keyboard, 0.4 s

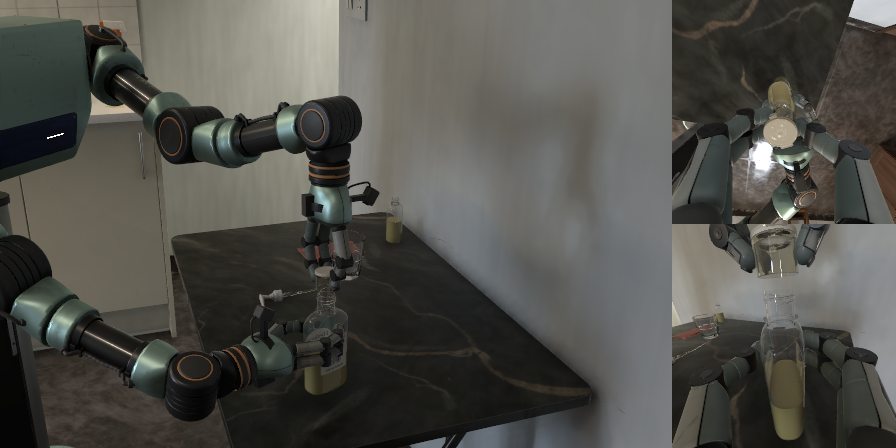R -15 551 953, 74 2 67, 67 -2 -74, 37, tips 0 -28 145, 12 26 146, -12 26 146. L -8 460 959, 0 100 -5, 46 -4 -89, 25, tips 0 20 145, 12 -20 146, -12 -24 146. Camera 1427, 0 36 93, 100 -1 0

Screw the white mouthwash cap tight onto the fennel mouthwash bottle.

R> x15 L> f1 x15
